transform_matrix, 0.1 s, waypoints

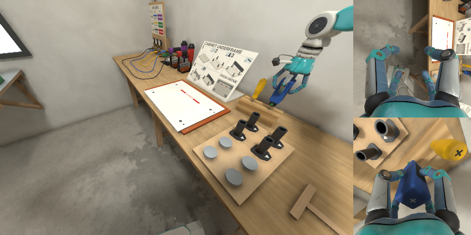R 478 -580 184, 1 0 -100, 38 -92 0, 39, tips 0 -26 123, 28 0 123, 0 27 123, -26 0 123. L 468 280 386, 52 -24 -82, 75 -33 57, 70, tips 0 41 123, 42 0 123, 0 -42 123, -41 0 123. Base. Head -15 42. Camera 157 -22 429, 72 -19 -67, -26 -97 0
right matrix: 0.925 0.381 0.005 0.478 0.381 -0.925 -0.001 -0.580 0.004 0.003 -1.000 0.184; gripper: 0.039; thumb: 0.000 -0.026 0.123; index: 0.028 0.000 0.123; middle: 0.000 0.027 0.123; ring: -0.026 0.000 0.123
left matrix: 0.404 0.751 0.523 0.468 0.915 -0.327 -0.237 0.280 -0.006 0.574 -0.819 0.386; gripper: 0.070; thumb: 0.000 0.041 0.123; index: 0.042 0.000 0.123; middle: 0.000 -0.042 0.123; ring: -0.041 0.000 0.123
base: 0.000 0.000 0.000
head: -0.261 0.733

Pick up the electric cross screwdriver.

right matrix: 0.920 0.392 0.011 0.478 0.392 -0.920 -0.007 -0.580 0.007 0.010 -1.000 0.183; gripper: 0.041; thumb: 0.000 -0.027 0.123; index: 0.030 0.000 0.123; middle: 0.000 0.029 0.123; ring: -0.021 0.000 0.123
left matrix: 0.412 0.745 0.524 0.468 0.911 -0.333 -0.243 0.280 -0.007 0.578 -0.816 0.386; ring: -0.042 0.000 0.123
head: -0.259 0.733
